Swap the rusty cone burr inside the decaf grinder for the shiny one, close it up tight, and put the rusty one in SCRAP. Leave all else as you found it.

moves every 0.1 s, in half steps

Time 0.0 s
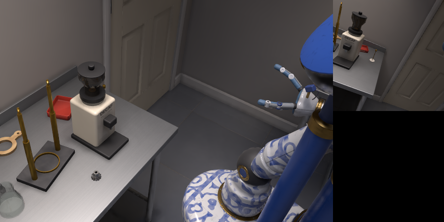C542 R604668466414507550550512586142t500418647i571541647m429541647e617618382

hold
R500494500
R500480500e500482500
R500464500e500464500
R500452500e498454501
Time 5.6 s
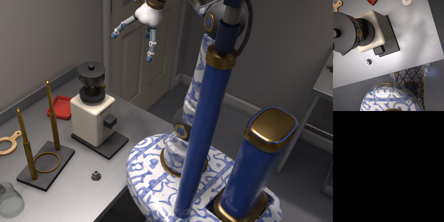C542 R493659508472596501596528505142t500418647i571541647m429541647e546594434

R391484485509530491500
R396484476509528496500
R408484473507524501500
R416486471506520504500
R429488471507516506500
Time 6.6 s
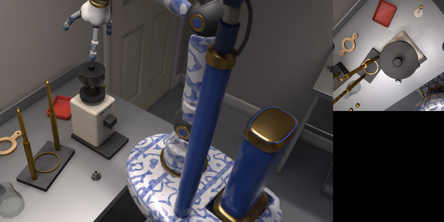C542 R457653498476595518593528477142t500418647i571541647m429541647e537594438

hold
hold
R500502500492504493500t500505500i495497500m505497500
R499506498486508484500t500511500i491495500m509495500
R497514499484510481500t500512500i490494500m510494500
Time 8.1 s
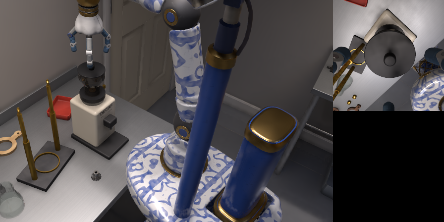C542 R457667497499600500592501462104t500439647i551530647m449530647e523597448

R500524500499500498500
R500522500
R500518500
R500512500
hold
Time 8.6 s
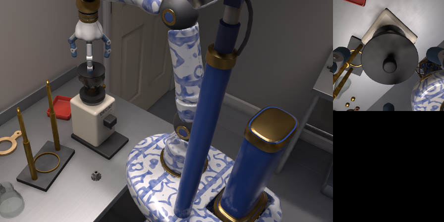C542 R457672497500600500592500462107t500438647i553531647m447531647e522597448

hold
hold
R503510501
R504524500
R504536500
R504542500
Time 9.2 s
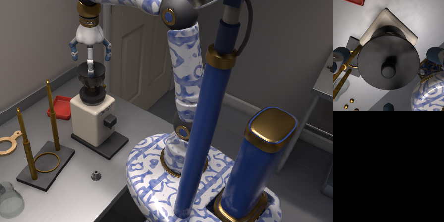C542 R458677497500600500592500462107t500438647i553531647m447531647e521597449

R502542499
R500538500
R500530500
R500524500
hold
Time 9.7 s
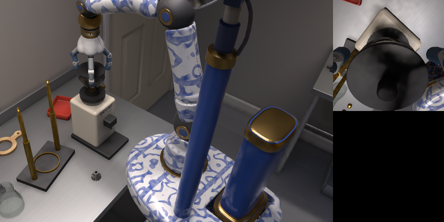C542 R458685496500600500592500462107t500438647i553531647m447531647e520598450

R500504500
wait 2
Rt500506500i499499499m501499499
Rt500508500i497498499m503498499
Ri497498500m503498500
Rt500502500i495497500m505497500
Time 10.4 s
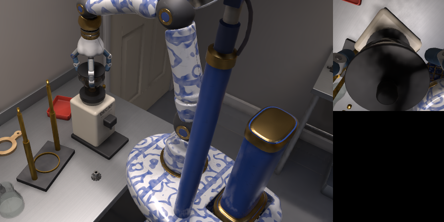C542 R458686496500600500592500462099t500445647i551529646m449529646e520598450

Ri495497500m505497500
hold
Rt500501500i496497500m504497500
Rt500502500i495497500m505497500
Rt500503500
Rt500499500i500500501m505498500
Rt500504500i493496500m507496500
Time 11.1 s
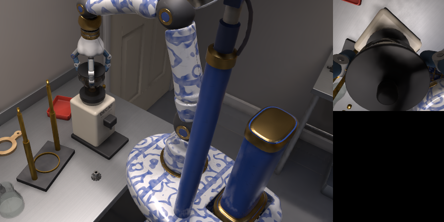C542 R458686496500600500592500462089t500445647i546526647m456525646e520598450

Rt500511499i485491498m514492498
R500500500500492500500t500516498i479488496m520489496
R499498503500454500500
R501498502500414500500t500514499
R500498500500390500500i482487497
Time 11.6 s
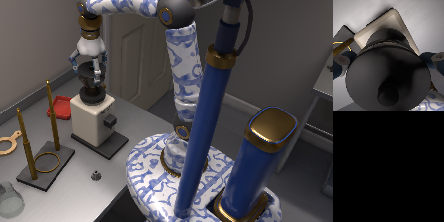C542 R458686497500600500600500501085t500448646i543526646m456523646e520598450

R500498500500386500500m522491496
R498498501502384499500m521491496
R498498501502386499500
R499498503500388500500
R498498501499386498500
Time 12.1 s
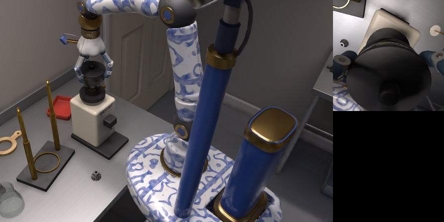C542 R458686497500600500550500587085t500448646i544526647m458525646e521598451

R498498501502388499500e506502513
R498498501502386499500
R498498501500388500500
R497498499499386498500
R497498499502386499500
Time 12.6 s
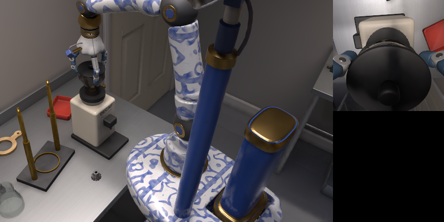C542 R458686497500600500451500587085t500448646i544525647m458525646e522598454

R497498499502388499500i480489496m520489496
R499498498500388500500
R499498498500388500500
R499498498502386499500
R499498498502386499500
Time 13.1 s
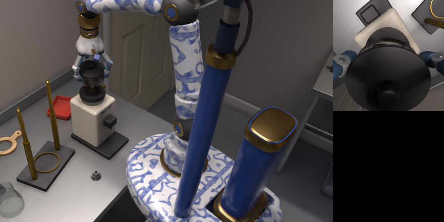C542 R457685497500600500400500503085t500448646i544526646m457524646e523598455

R501498497502386499500
R501498497500388500500
R501498497500386500500
R501498497500386500500
R502498499502388499500m521491496
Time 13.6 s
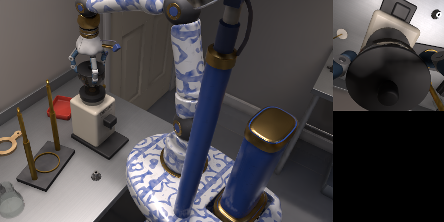C542 R457685497500600500445500416085t500448646i544526646m457524646e524599457

R502498499500396500500
R502498499500432500500
R500498500500474500500
R500498500
hold
R502496499
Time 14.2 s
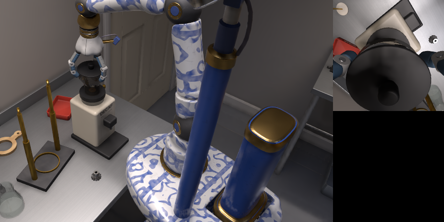C542 R457685496500600500483500401085t500448646i544526646m457525646e525599457

R500488500
R500478500
R500464500
R500450496500504500500
R499442478500512500500
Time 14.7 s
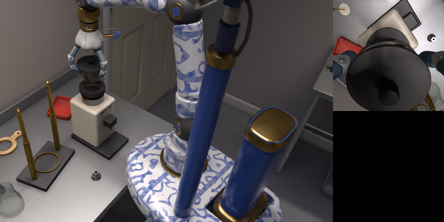C542 R458678496500600500482500402085t500448646i544526646m458525646e526598455

R496444453500518500500
R493466424500522500500
R490490403500524500500
R488512395498524501500
R486524396498524501500
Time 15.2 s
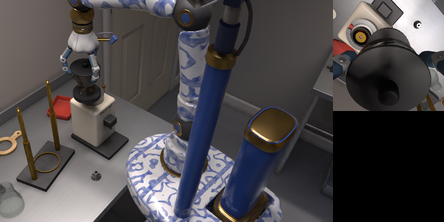C542 R456672476500600500463500407085t500448646i544526646m458525646e529595444

R486534400498524501500
R487540402500524500500
R485544403500524500500
R485548407498524501500
R484556410498524501500
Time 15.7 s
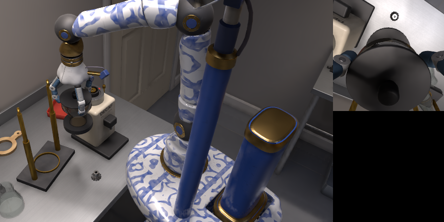C542 R452683451500600501443501418085t500448646i544526646m458525646e529595440

R485560412498524501500
R485562416498524501500
R485566421498524501500
R486572423498524501500
R485578425498524501500e432524521
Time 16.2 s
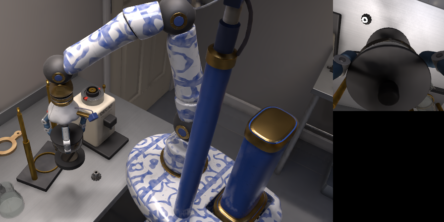C542 R448701429500600501427501432085t500448646i544526646m458525646e517598444

R487582431498524501500i479490497
R487586440498524501500
R489592448498524501500
R489592459501524502500
R492590468501524502500
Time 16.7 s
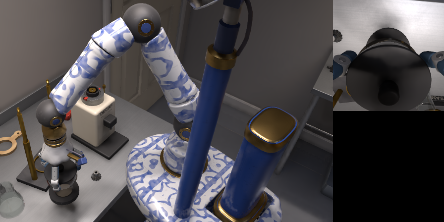C542 R446722414501600500415501448085t500448647i544526646m458525646e497607444

R495584480501524502500
R498570490498522501500
R498556496498520501500
R500538500
R501524502501504502500
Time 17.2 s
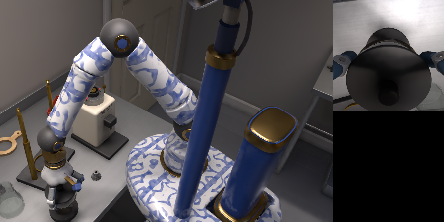C542 R445741410501600500406500466085t500448647i544526646m458525646e485615439

R501512502
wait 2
Rt500510499i484492498m516493498
R500502500t500503500i495497500m505498500
Rt500499500i501500500m499500500
Rt500499500i501501500m499501500
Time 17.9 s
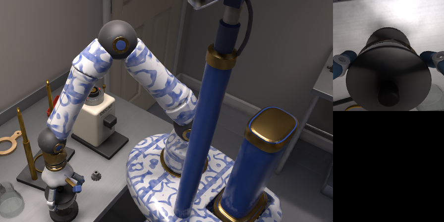C542 R445743410500600500406500466087t500447646i544526646m457525647e485615439

R501500502t500498500i501501500m499501500
R501498502t500498500i502501500m499501500
R501486502t500494500i505503500m494503500
R501472502t500493500i507504500m492505500
R500454500t500495500i506503500m493504500
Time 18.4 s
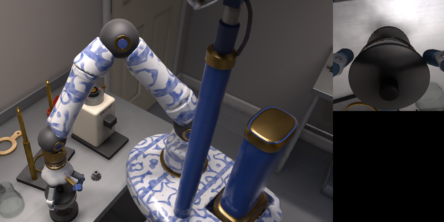C542 R445740410500600500406500466099t500441646i550530646m451528647e487614439

R504440503498502501500i503501500
R513432523496510511500
R526432545494518520500
R534436563495522527500
R536440576496524529500
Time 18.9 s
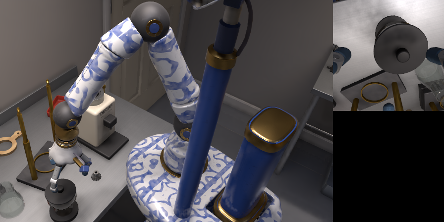C542 R449724418487599498404487477105t500439646i553531646m448531647e507601441

R534444581496528524500
R529448581497532517500
R525452581497534508500
R521452583498536501500
R519452584498536492500
